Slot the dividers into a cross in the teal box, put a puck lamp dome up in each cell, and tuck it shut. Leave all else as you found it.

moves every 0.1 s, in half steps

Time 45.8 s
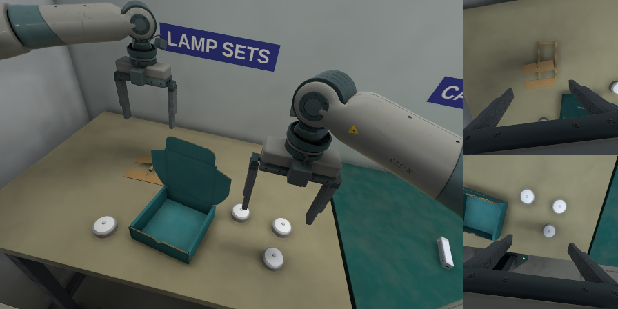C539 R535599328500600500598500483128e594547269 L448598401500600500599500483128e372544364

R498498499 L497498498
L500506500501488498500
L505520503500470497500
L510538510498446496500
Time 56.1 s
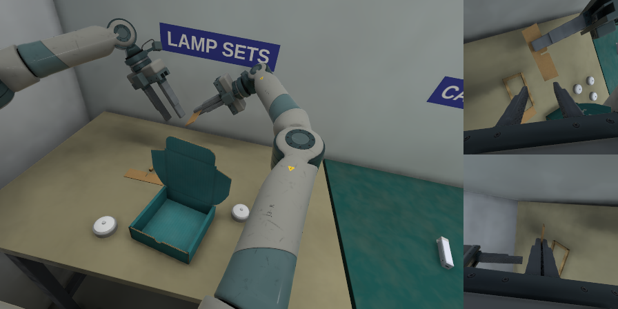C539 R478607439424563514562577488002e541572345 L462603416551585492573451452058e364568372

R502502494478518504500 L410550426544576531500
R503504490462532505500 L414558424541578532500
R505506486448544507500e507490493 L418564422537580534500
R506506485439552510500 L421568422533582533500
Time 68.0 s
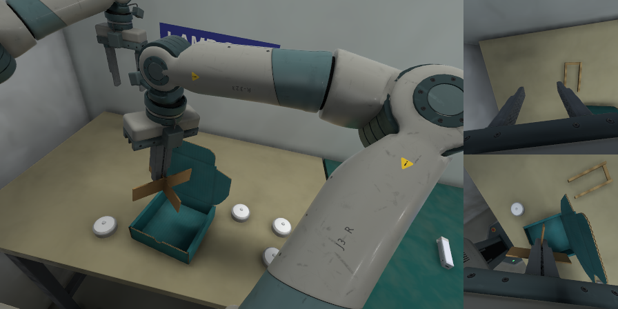C539 R468601343488599503572507569002e556528312 L425587432500600500598500483074e378547366

R509646494502422477500e468566583
R511622505501434481500e471562572
R509594511500450486500e478552555 L500498497
R507554510501470491500
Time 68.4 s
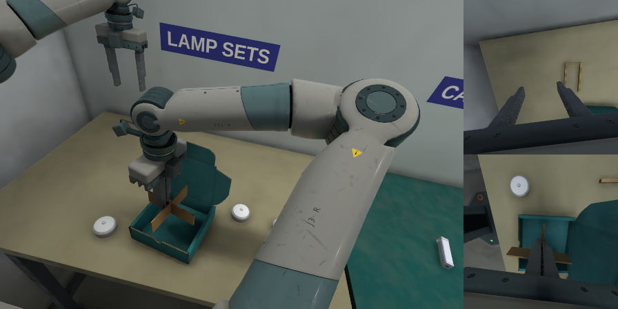C539 R470621343498600500544501590002e551538324 L425587432500600500598500483074e378547366

hold
hold
R501500498
hold
hold
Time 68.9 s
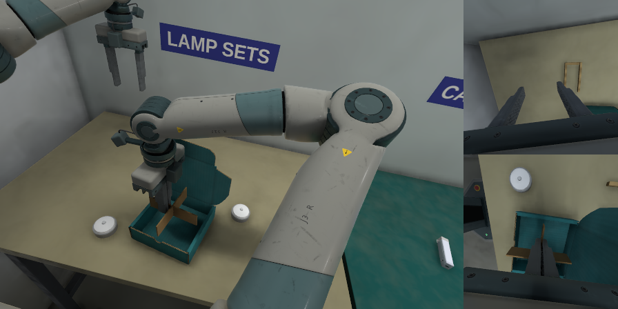C539 R470626344501600501535499594002e551539326 L425587432500600500598500483074e378547366

hold
hold
R500498500
hold
L501500498
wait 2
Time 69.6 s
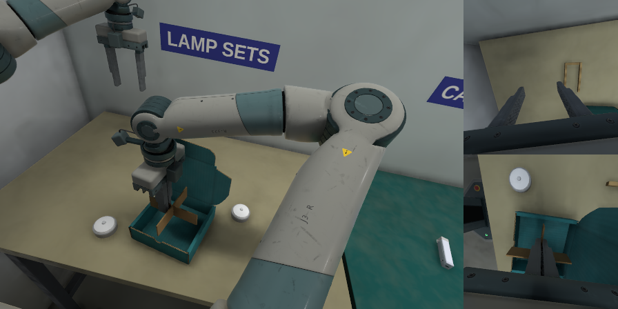C539 R470626344501600501535499594002e551540326 L425587432500600500598500483074e378547366

hold
R504512505
R505526511499500502500
R506546509
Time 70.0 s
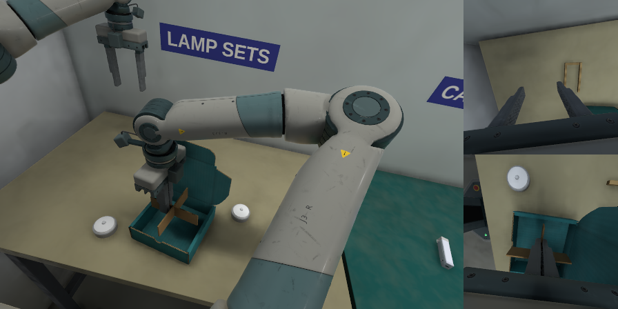C539 R471627345501600501535499594002e551541327 L425587432500600500598500483074e378547366

R504558505e502536521 L500498497
R502562501e497534522
R498560499e494532523
R500548497
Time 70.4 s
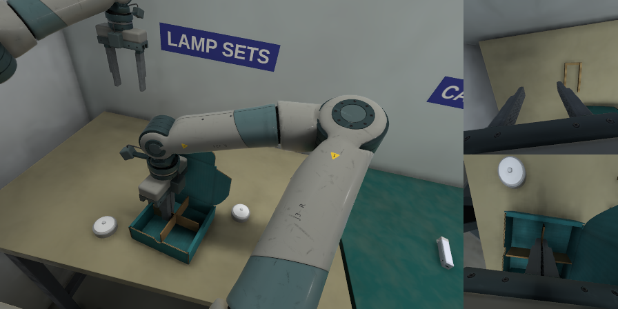C539 R471637346500600500535500594002e551546330 L425587432500600500598500483074e378547366

R500536497
R501520498
hold
R498502499
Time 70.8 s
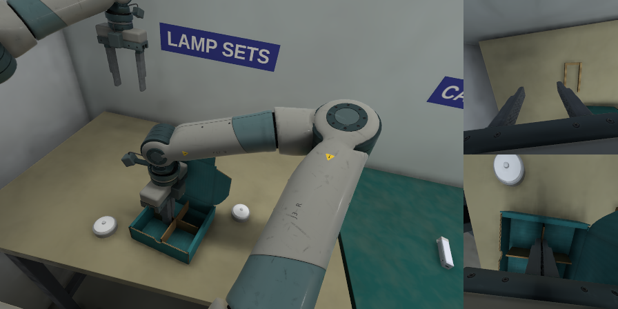C539 R471642346500600500535500594002e551549332 L425587432500600500598500483074e378547366

hold
hold
hold
R500498497500498500514
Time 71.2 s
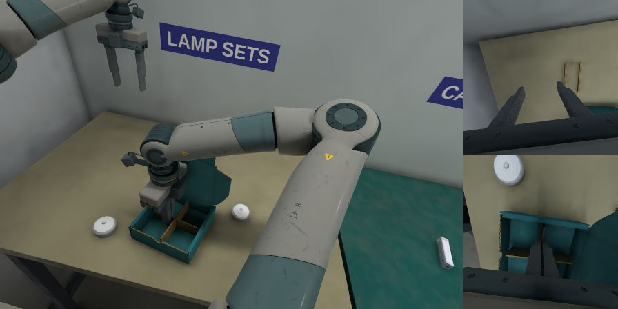C539 R471642346500600500535500594005e551549332 L425587432500600500598500483074e378547366

hold
hold
R501498498500500500500
R501494498
R501472498
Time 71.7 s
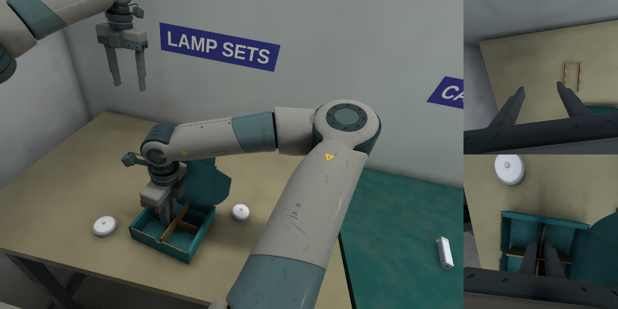C539 R471642346500600500535500594016e551549332 L425587432500600500598500483074e378547366

R498444499
R498414499e504458473
R503400492500504500500e507448463
R524404463500520500500e528444444
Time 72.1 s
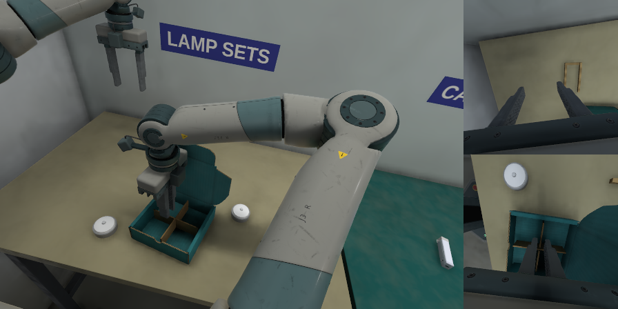C539 R472629346500600500536500593016e552543328 L425587432500600500598500483074e378547366

R555422433500538500500e555450423
R595446425500552500500e590470402
R628466434500560500540e614494388
R650482455498562499540e629522381
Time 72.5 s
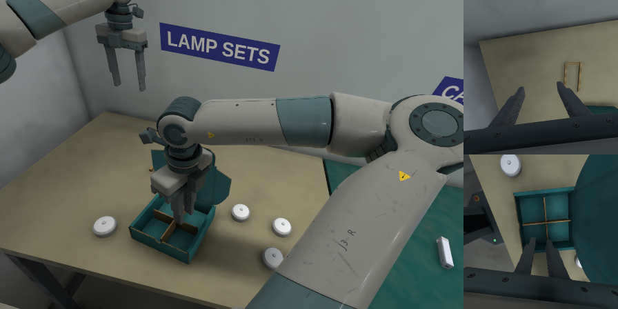C539 R484620336500600501557499582024e564536313 L425587432500600500598500483074e378547366

R660490472498562499540e627540377
R664496487498562499515e620554377
R665498500498562499500e607562380
R665500510498562499500e592566389
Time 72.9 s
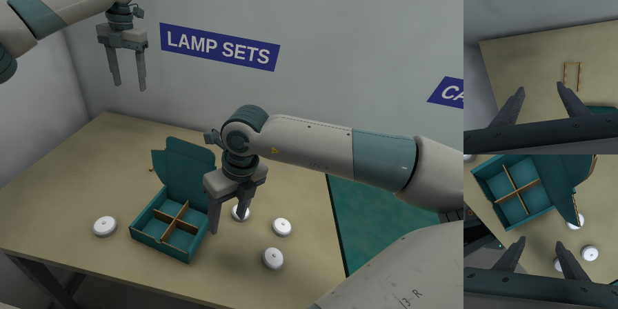C539 R513619333499600500584501554070e584544292 L425587432500600500599500483074e378547366

R665502520498562499500e576568400
R663506533500564497500e559564417
R660510545500564497500e545558436
R647524563500564497500e529548466
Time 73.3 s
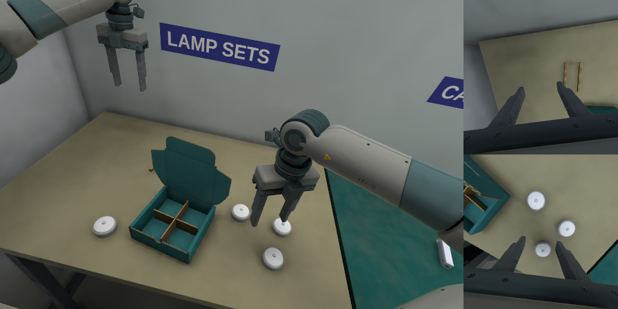C539 R536620337499600500597501526070e596555276 L425587432500600500598500483074e378547366

R627538573500560497500e516538494
R588554565501552496500e506530516
R550558550501540496500e500518524
R520544527501524496500
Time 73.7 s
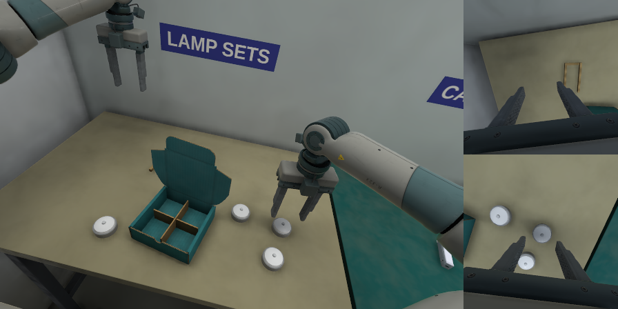C539 R553628348499600499600501493070e598560275 L425587432500600500598500483074e378547366

R506524512
R500508503501504498500
L498498496
hold
hold
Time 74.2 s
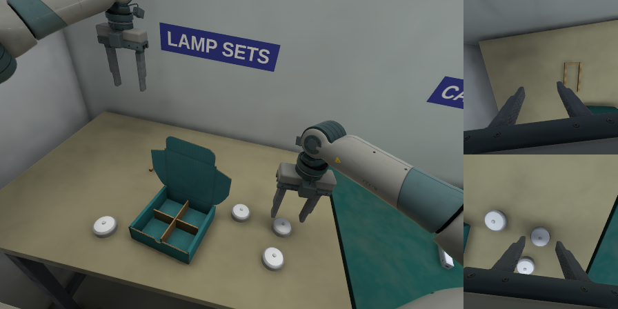C539 R554630349500600500600500490070e598561276 L425587432500600500598500483074e378547366

hold
hold
R496496499
hold
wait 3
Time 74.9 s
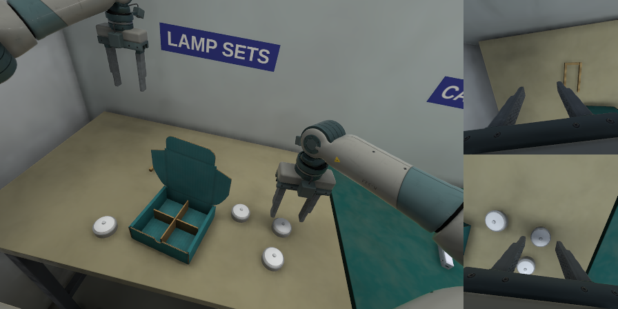C539 R554630349500600500600500490070e598561277 L425587432500600500598500483074e378547366

R500528497
R498554496
R498568496
R498560496500500500497
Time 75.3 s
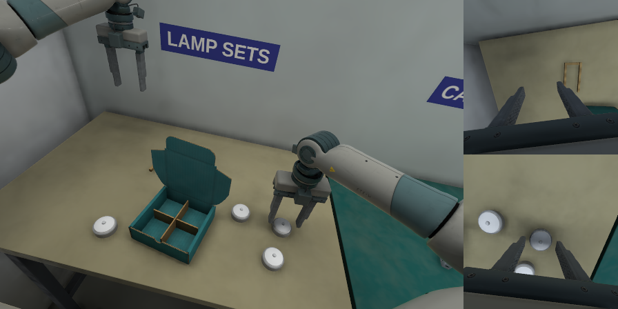C539 R554638349500600500600500490070e598563277 L425587432500600500598500483074e378547366

R498540499
R500522497500500500497
R498510499
R498504499501500498497
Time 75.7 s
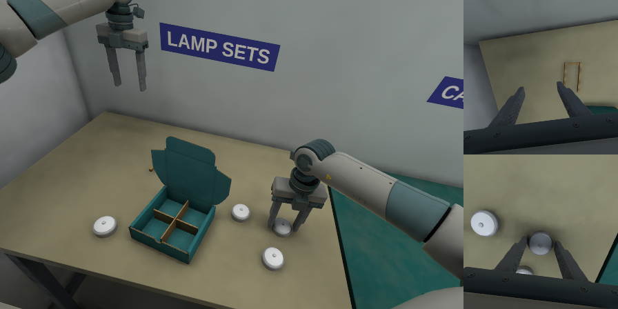C539 R554643349500600500600500490061e599566278 L425587432500600500598500483074e378547366

hold
R497498498500500500497
hold
R498496499500500500497
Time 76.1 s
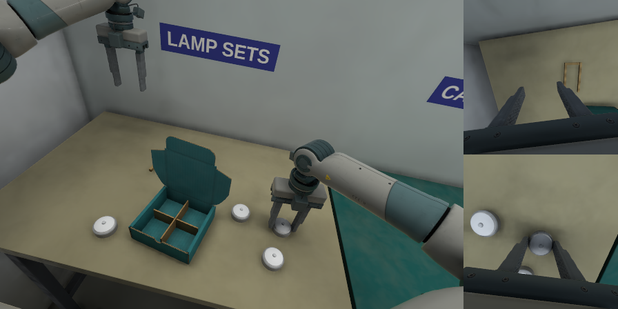C539 R554643349500600500600500490057e599566278 L425587432500600500598500483074e378547366

hold
hold
hold
R497474498e496486499 L504500473500518500500e485496497
R495448494500504500500e493476495 L512500449500536500500e463494493
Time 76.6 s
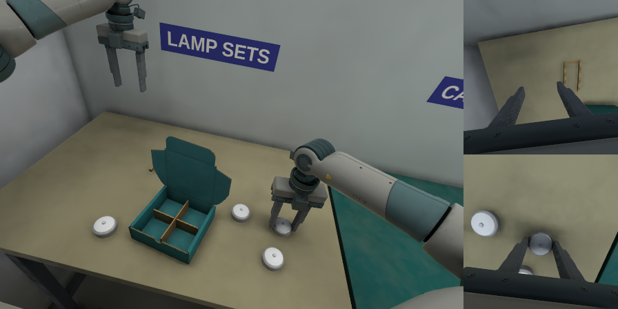C539 R554641349500600500600500490056e599566278 L426587430500600500598500478074e377547366

R478414472497518498500e490458493 L519500418500558500500e445494491
R453398445493536495500e485448494 L526500398500574500460e441496490
R422404420490548493500e477438501 L528502388500582500460e446488486
R399424408489554492500e469432512 L531502384498586499461e454482482
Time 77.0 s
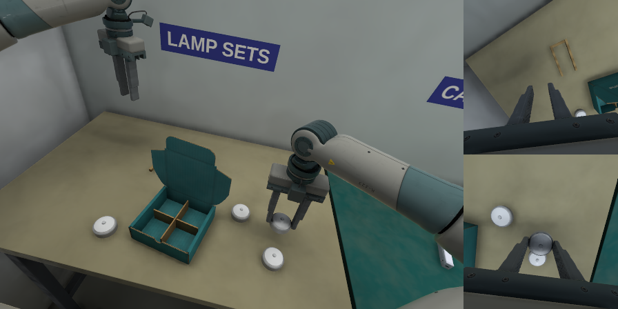C539 R546626341502600496596497472056e597558276 L430587415500600501581501442034e367545364

R377448407489556492500e458424531 L534502384498588499500e464484484
R362464414490558490500e441414551 L534502384498588499500e473492490
R349476429488558489500e421402576 L535504385498588499500e481500496
R341482448488558489500e397396596 L535504385498588499500e490504500
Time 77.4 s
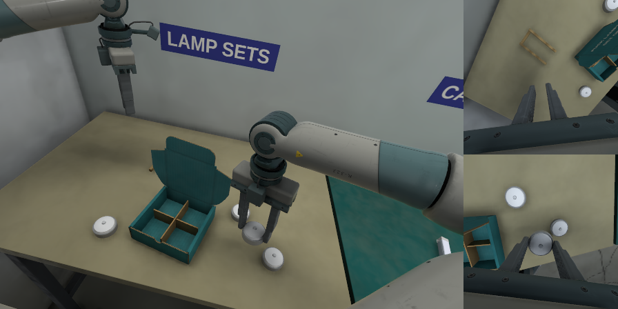C539 R524621328506599490582489443056e589544282 L436588396500600501544501410024e361543362

R336490469489558487500e374396612 L540502386497588500500e502504504
R333496489491558489500e354404619 L543502388497588500500e513506506
R332506508492558487500e337420622 L554502393499588502500e530506509
R341514524492556487500e332440619 L560504405500584500500e543506511
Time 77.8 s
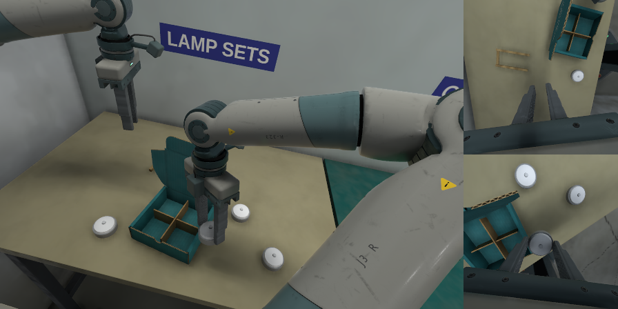C539 R497620327509598482558480421056e566527300 L443589379500600501495501400024e362543362

R369526529494546488500e356466602 L562504436498572499500e552506513
R407534527496536492500e394488577 L555502471498554499500e549500508
R446528518498522496500e441502549 L537500492498534499500e535498503
hold
